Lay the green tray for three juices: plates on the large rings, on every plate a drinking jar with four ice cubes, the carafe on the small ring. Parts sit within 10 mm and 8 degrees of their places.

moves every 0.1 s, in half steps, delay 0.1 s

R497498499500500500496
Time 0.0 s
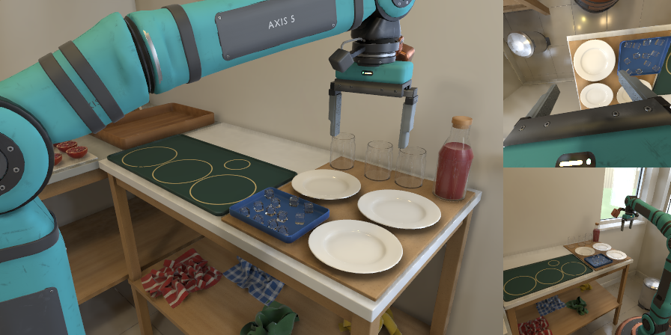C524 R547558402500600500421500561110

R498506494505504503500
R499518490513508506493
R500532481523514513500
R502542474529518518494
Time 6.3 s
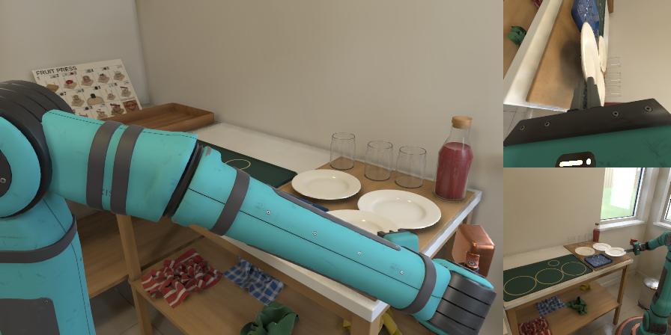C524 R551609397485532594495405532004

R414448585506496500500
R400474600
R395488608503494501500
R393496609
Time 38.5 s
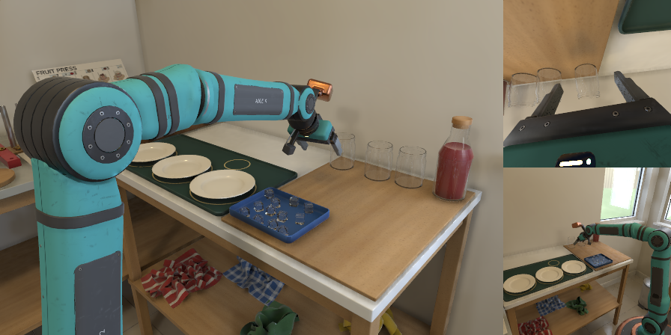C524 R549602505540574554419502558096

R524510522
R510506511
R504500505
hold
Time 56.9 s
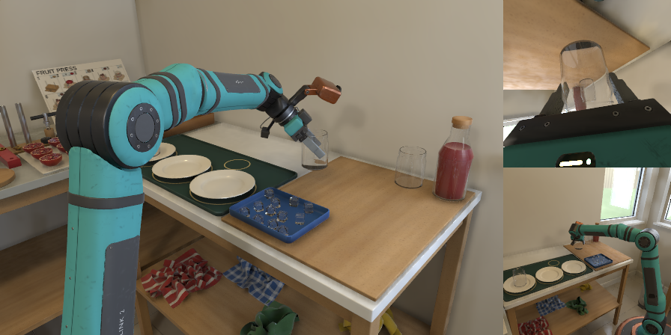C524 R542601501567574497505500600076

R352498486
R352498486
R350498484
R350498484
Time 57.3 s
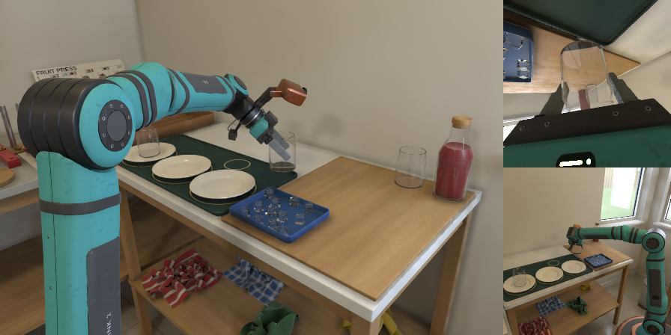C524 R519601499567574497505500600076

R352498486
R352500486
R356500484
R367510487
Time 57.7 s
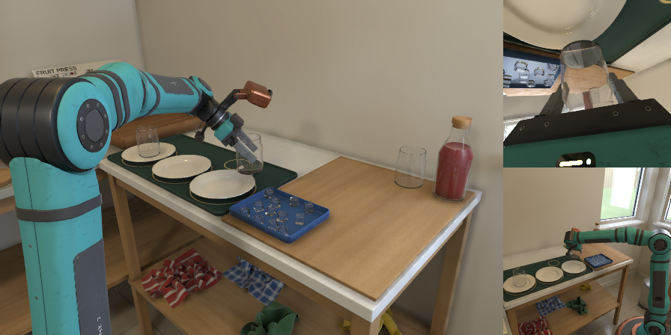C524 R496601497567574497505500600076

R387516489
R422524492
R452526495
R478520497
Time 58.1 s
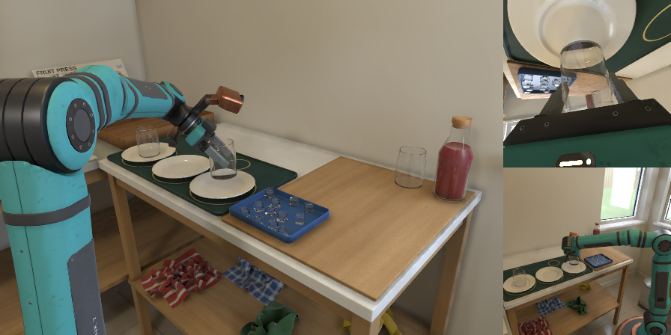C524 R479604496567574497505500600076

R491514497
hold
hold
hold
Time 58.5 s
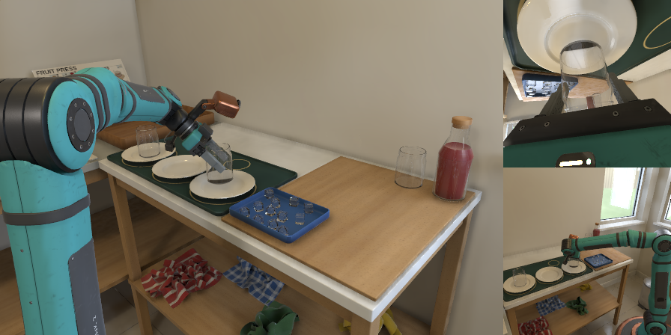C524 R477607496567574497505500600076

hold
R503508497
R508520497
R509530497
R508530497
R505520496
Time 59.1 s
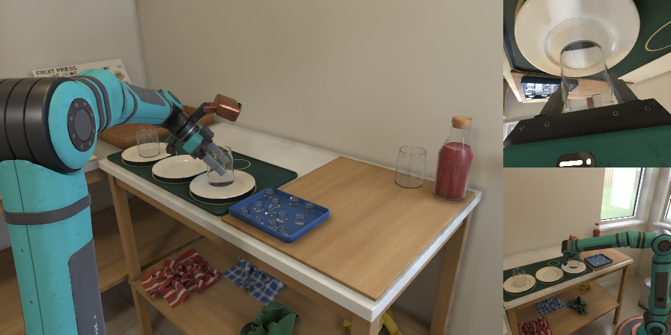C524 R477609496567574497505500600076

hold
hold
hold
R499496498
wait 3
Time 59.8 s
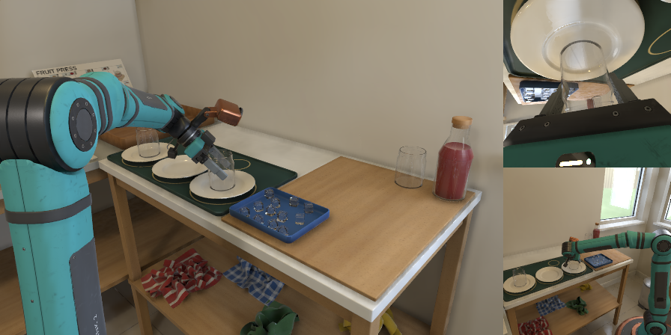C524 R478612496567574497505500600076

R501498497500500500521
hold
hold
hold
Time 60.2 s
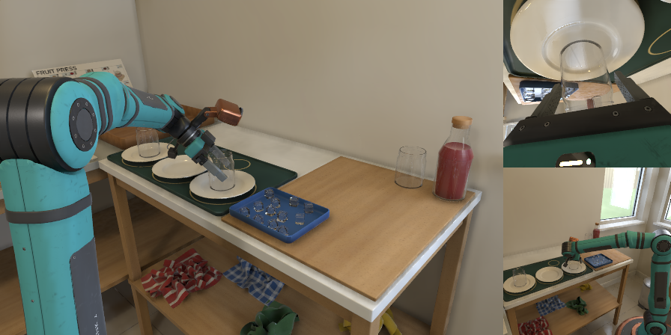C524 R478612496567574496505500600097

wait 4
R501496496
hold
hold
R482478497
R462458500
R443436500
R439424499
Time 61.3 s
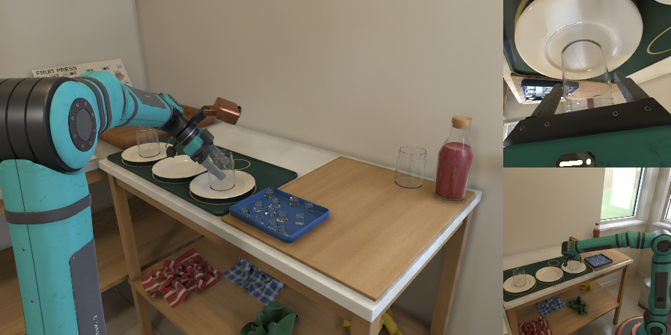C524 R476610496567574497505500600097

R471418501500504500500
R512418504500508500500
R570436507500512500500
R612458507500514500500
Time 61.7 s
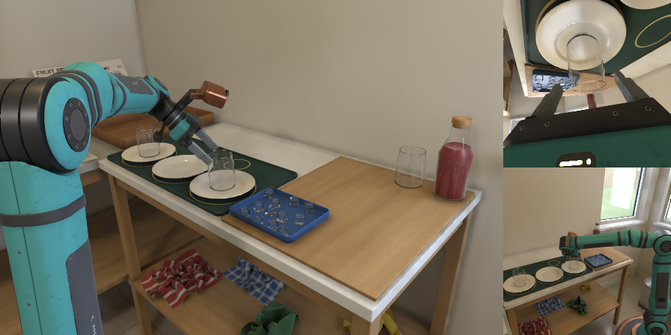C524 R470598496567574496506500600097

R637478507500516500500
R647486506500516500500
R650492507502516499500
R652496507501514497500
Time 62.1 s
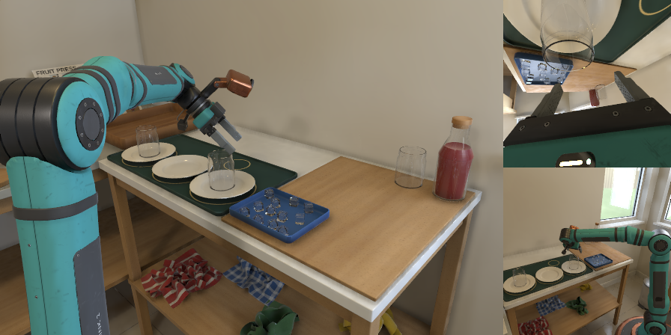C524 R489593498566575490515500599097

R652498509501516497500
R652502509499516498500
R652504509499516498500
R652506509499516498500
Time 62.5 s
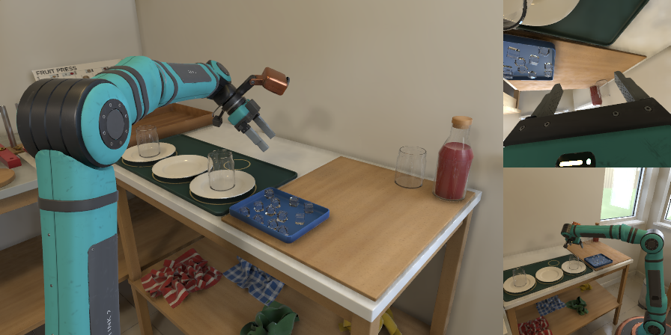C524 R512593500565575485523500597097

R652506507501514497500
R650508507502514499500
R650510507502516499500
R650512507500516500500
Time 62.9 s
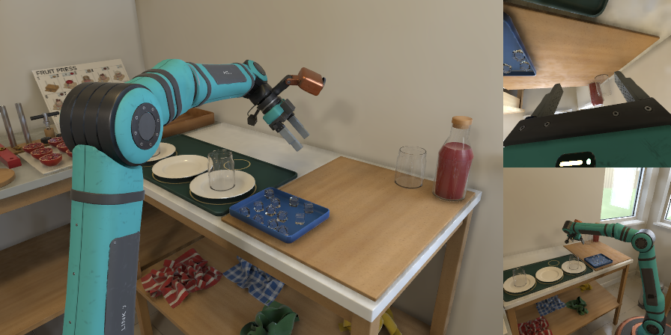C524 R536594501563575479531500595097

R650514507499516498500
R649516506499514498500
R649520499499514498500
R647526492499512498500
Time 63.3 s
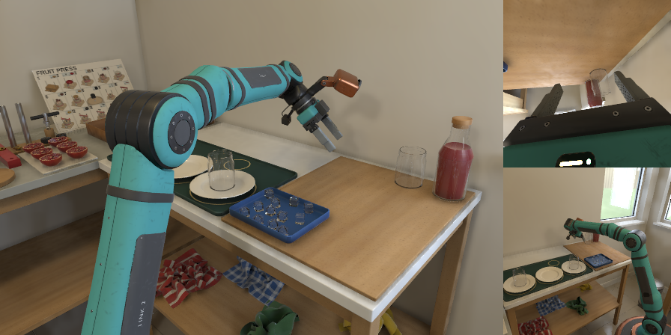C524 R560597503561575474539500592097

R633532483499510498500
R613532478
R582526475
R556518479
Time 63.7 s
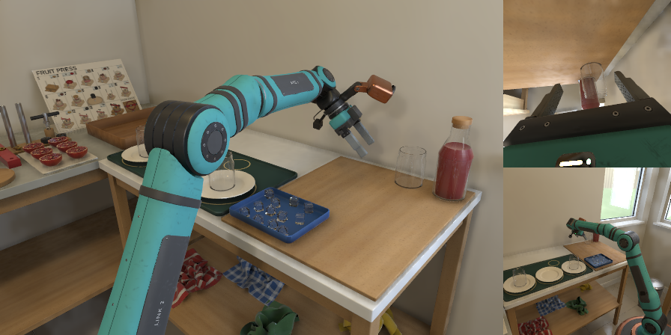C524 R581602501560574470545501589097

R531512486
R516506491
hold
hold
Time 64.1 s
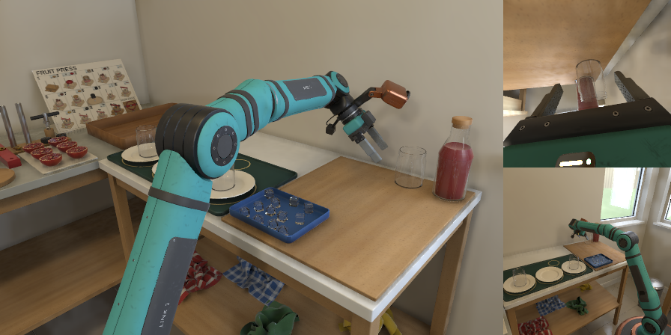C524 R589605499560574470545500589097

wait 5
R498498501
hold
hold
R518504490
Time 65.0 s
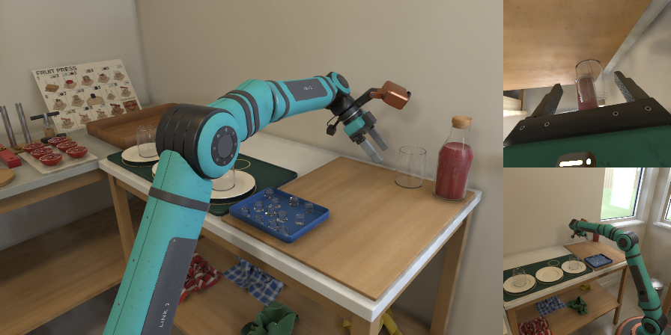C524 R589605498560574470545500589097

R538514481
R561524469
R574530463
R578528462
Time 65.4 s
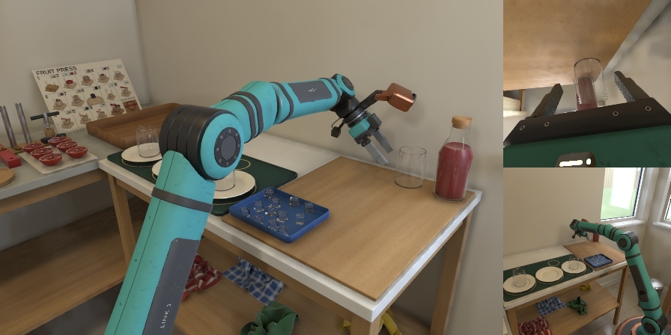C524 R594607496560574470545500589097

R573522461
R561516467
R548510474
R530506482
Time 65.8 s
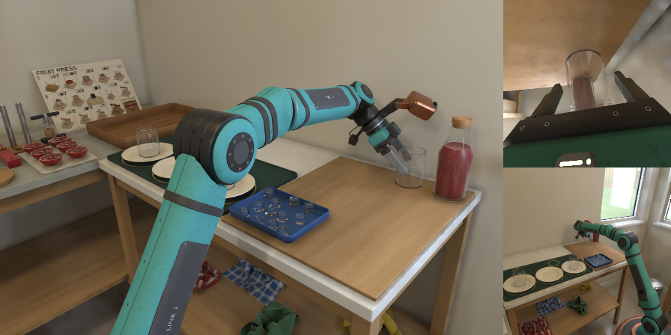C524 R605611491560574470545500589097

hold
R505498496
R499496498500500500460
R500496500500500500460
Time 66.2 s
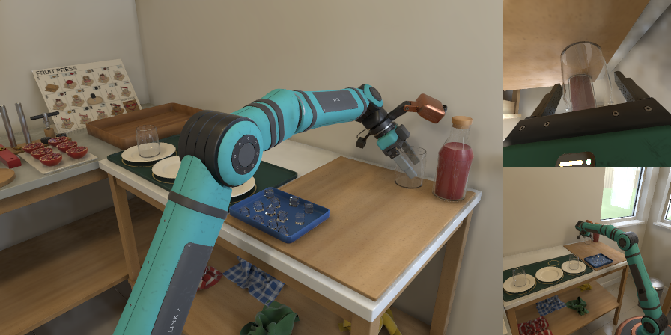C524 R609612489560574470545500589097

R499498498500500500460
R497498499502500499460
R497498499502500499490
R497498499500500500490
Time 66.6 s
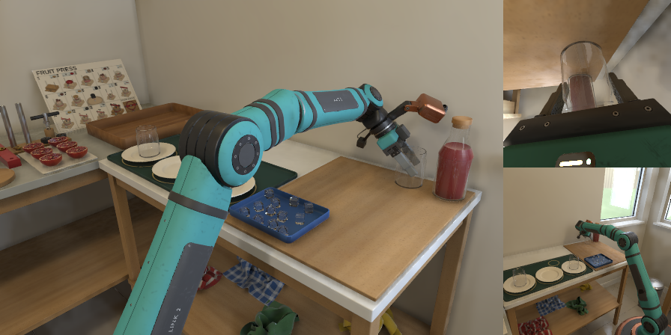C524 R609612489560574470545500589075

R497498499500500500490
hold
hold
hold
hold
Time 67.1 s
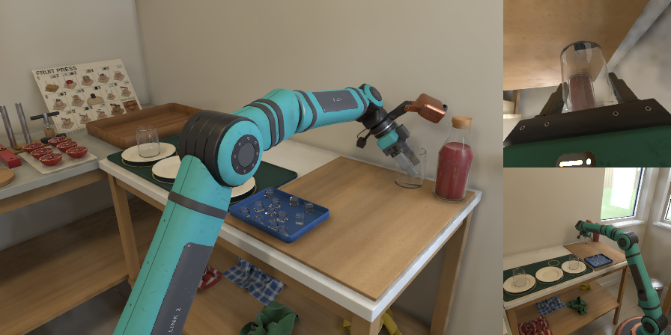C524 R609612489560574470545500589075

R487476504
R472456511
R443438525
R413434535
R385446540500496500500
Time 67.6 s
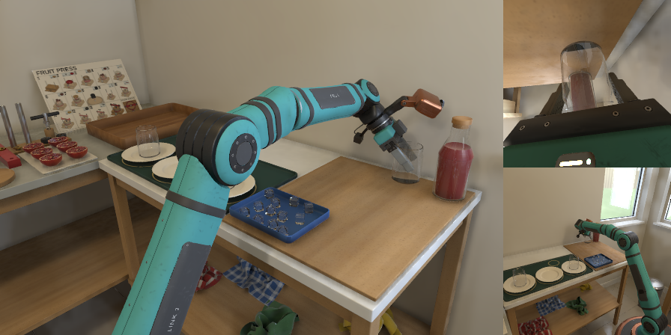C524 R606608490560574470545500589075

R368460541500494500500
R360476536500492500500
R358488534500490500500
R355494533500488500500
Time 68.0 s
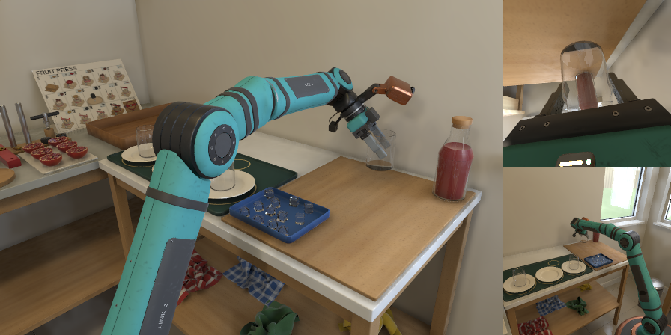C524 R588601497561574471543500590075

R353496532501488502500
R354498531501490502500
R354498529501490502500
R354498531500490500500
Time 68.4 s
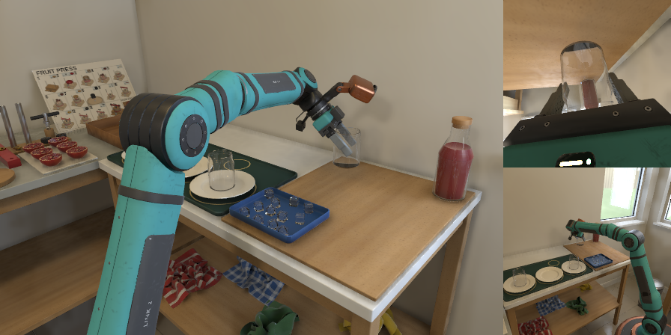C524 R565601502563574475537500593075

R354498531500488500500
R354498531501488502500
R354498531501488502500
R354498531501490502500
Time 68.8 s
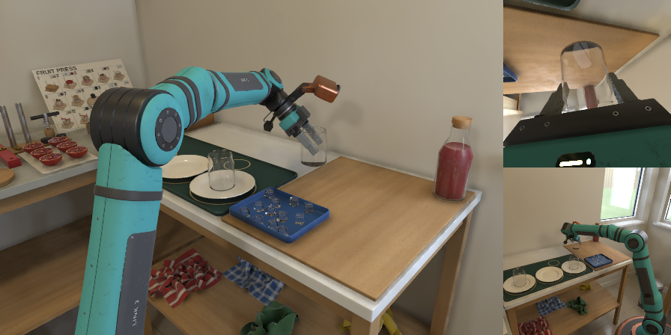C524 R542601508564574479531500595075

R356496531501490502500
R356496531501490502500
R356498529500488500500
R356498531500488500500
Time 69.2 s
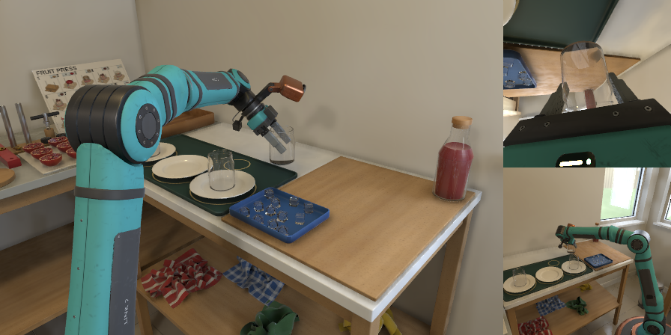C524 R519601513565574483526500597075

R356496531500488500500
R356496531501490502500
R356498531501490502500
R356498531501490502500
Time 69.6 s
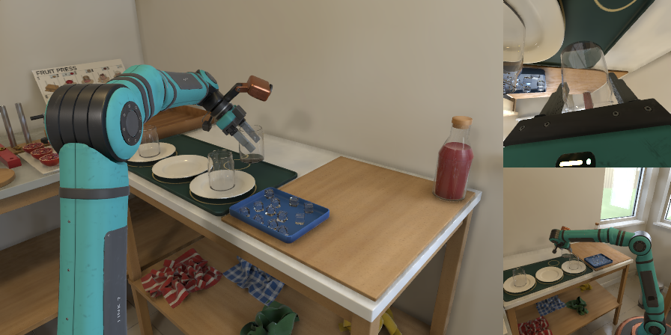C524 R496601518566574487519500598075

R356498531500490500500
R356496529500488500500
R356496531500488500500
R356496529501488502500
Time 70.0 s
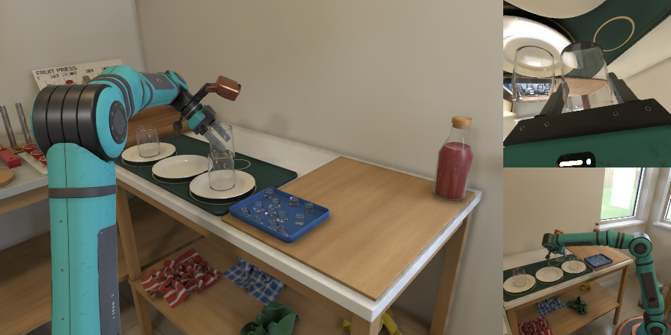C524 R474601524567574491514500599075

R358500530501490502500
R372508527501490502500
R392518523500492500500
R425524514
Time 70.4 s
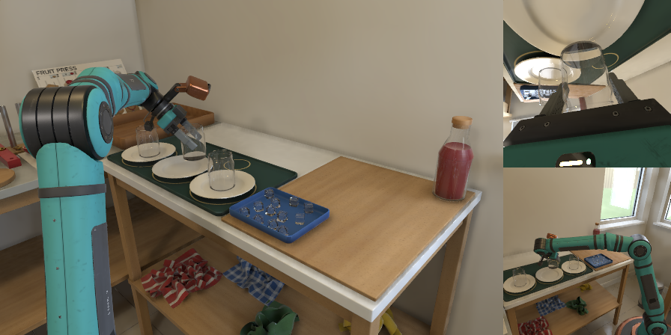C524 R451601529567574495508500600075

R454524509
R480518502
R492512501
hold
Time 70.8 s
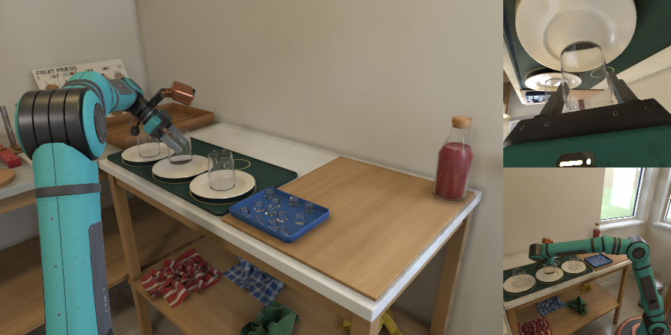C524 R442606531567574496505500600075

hold
hold
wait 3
R503496495
hold
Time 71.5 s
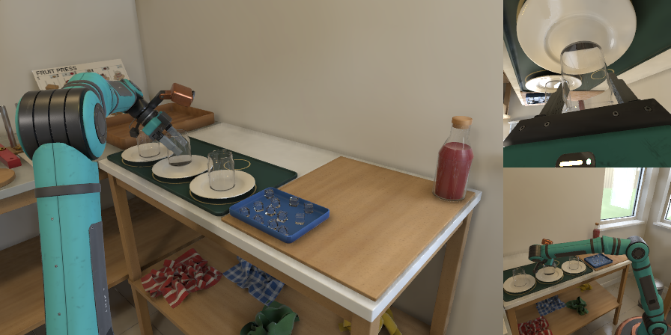C524 R441607531567574496505500600075

hold
hold
hold
R503508497
R506520498
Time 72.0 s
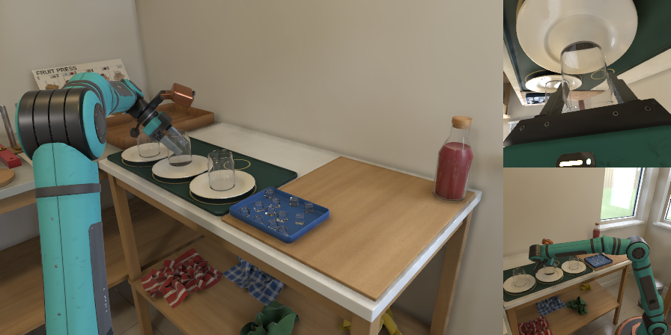C524 R441607531567574496505500600075

R506530498
R504530499
R501520497
hold
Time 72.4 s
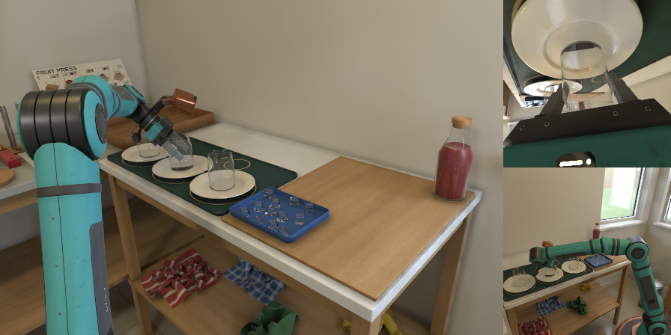C524 R442611531567574496505500600075

hold
hold
R499496498
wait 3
R501496497500500500521
hold
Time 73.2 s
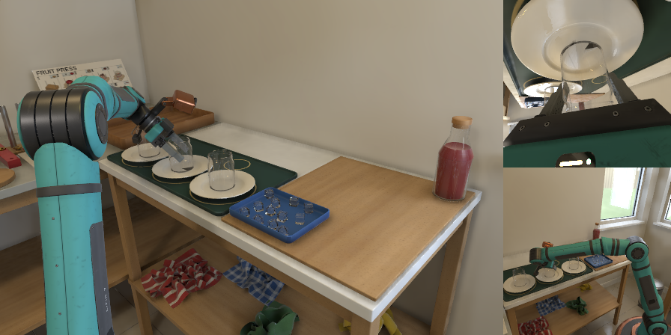C524 R442612531567574496505500600076

hold
hold
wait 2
R480478498
R460458499
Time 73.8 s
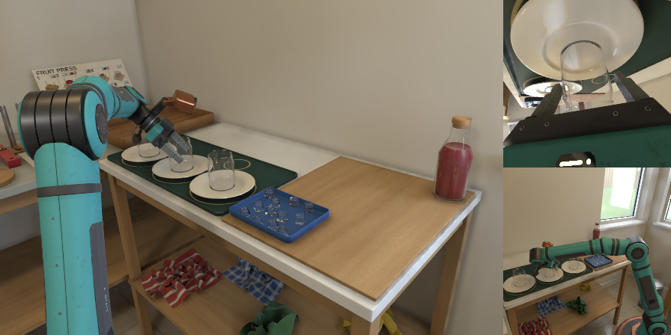C524 R442612531567574496505500600096

R439436499
R436422496501498502500
R451408487498494507500
R478398471496486512500
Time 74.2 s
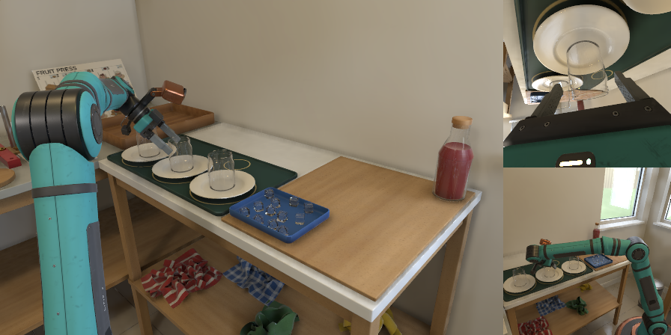C524 R434603532567574497505500600096

R522406446494480519500
R556426420491474524500
R581450402492470526500
R593470392490468527500
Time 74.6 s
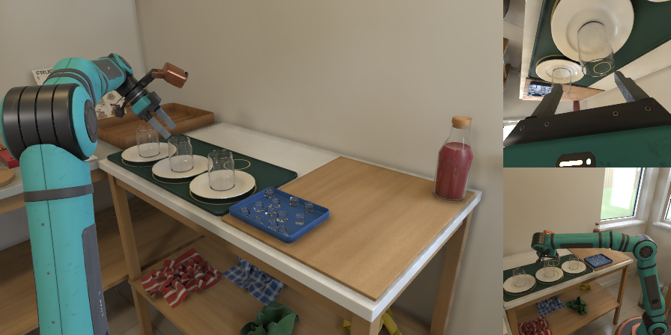C524 R437589523559580500494504600096

R596484388490470527500
R597492386490470527500
R597498386490470527500
R598498383492470526500
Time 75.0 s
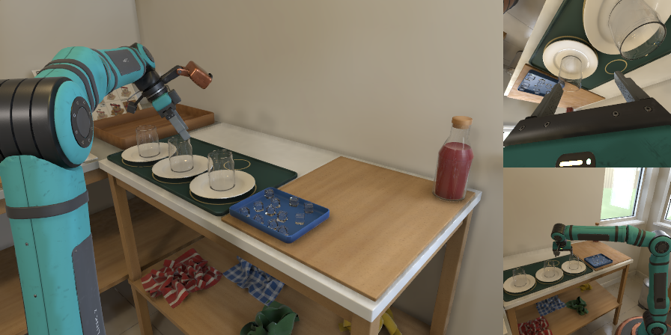C524 R451587506546589504476508597096

R598500383492472526500
R598500383492472526500
R596500384491472524500
R596498384489470525500
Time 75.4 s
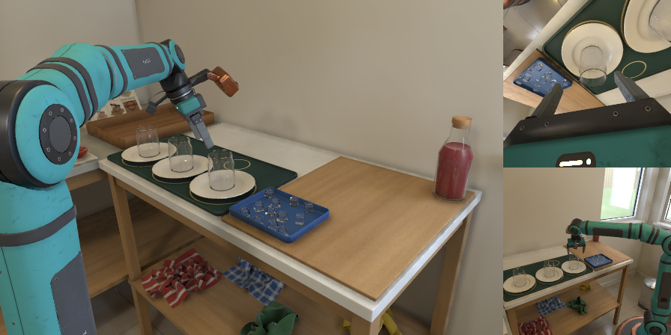C524 R467588488532595506460508591096

R596498384489470525500
R598498383489470525500
R598498383490472527500
R596498384491472524500
